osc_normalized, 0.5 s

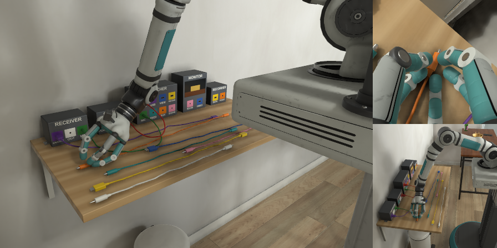R 548 351 944, -4 76 -65, 96 -14 -23, 21, tips 0 -18 147, 18 -6 147, 12 16 147, -10 15 146, -17 -7 146. Base. Camera -161 588 1336, 71 -59 -38, -63 -77 1

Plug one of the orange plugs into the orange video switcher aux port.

[-0.001, 0.003, -0.030, 0.000, 0.000, 0.000, 0.94, 0.000, 0.034, 0.001, -0.035, 0.008, 0.002, -0.021, -0.029, 0.002, 0.018, -0.028, 0.003, 0.042, 0.013, 0.004, 0.000, 0.000, 0.000]
